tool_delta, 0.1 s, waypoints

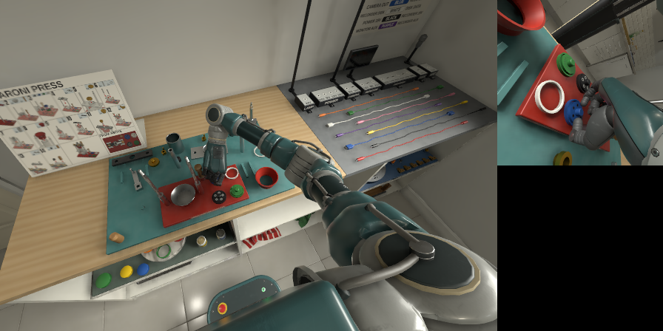R -126 602 356, -36 92 -13, 21 -5 -98, 13, tips 17 27 106, 17 66 108, 6 43 71, -10 41 62, -22 40 56. Base. Camera 638, 0 83 56, 100 0 0

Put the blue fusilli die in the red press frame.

R500500501501499500499t500501500i500500500m500500503r500501502l500500502 B500499500
